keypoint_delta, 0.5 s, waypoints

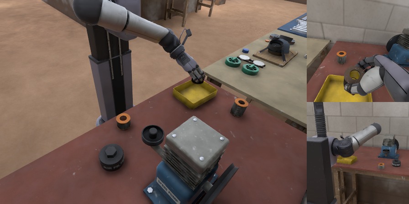R 209 398 636, 62 76 20, 32 0 -95, 45, tips 13 11 104, 18 68 105, 3 68 105, -11 63 102. Camera 532, 3 66 75, 100 -5 0

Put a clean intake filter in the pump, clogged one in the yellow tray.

R509510513501501490495501519t501518497i499490499m500493499r500499500
